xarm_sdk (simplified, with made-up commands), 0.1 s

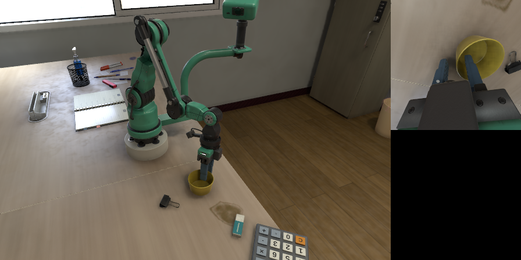R 224 119 31, 10 -13 -99, 62 -77 16, 28. Camera 700 -126 552, -75 33 -57, 40 92 0
arm.set_servo_cartesian([224.4, 118.6, 30.7, 171.0, 0.3, 39.1])
arm.set_gripper_position(308)

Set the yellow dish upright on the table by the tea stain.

arm.set_servo_cartesian([224.7, 118.6, 30.8, 170.9, 0.2, 38.9])
arm.set_gripper_position(0)
